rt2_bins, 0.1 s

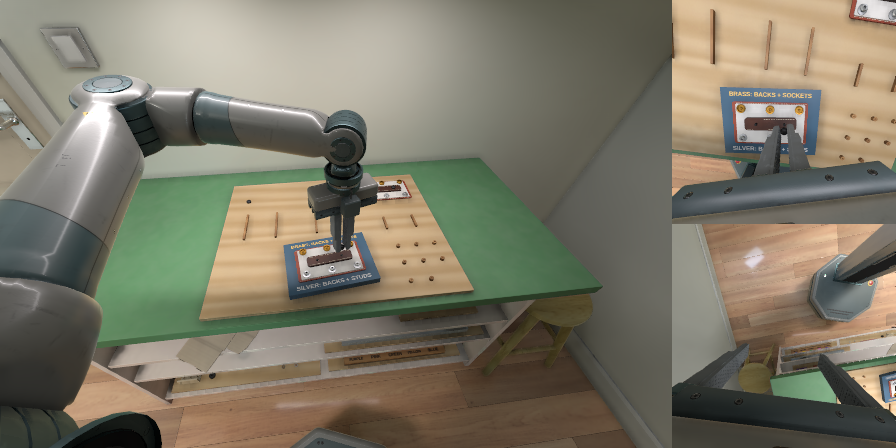R 347 -493 318, 0 0 -100, 0 100 0, 128. L 531 91 84, 0 0 -100, 58 -82 0, 12. Base. Head 12 44. Camera 134 16 544, 70 16 -70, 22 -98 0

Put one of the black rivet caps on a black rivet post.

0 128 128 128 128 128 128 0 128 128 123 127 128 128 255 128 128 128 128 128
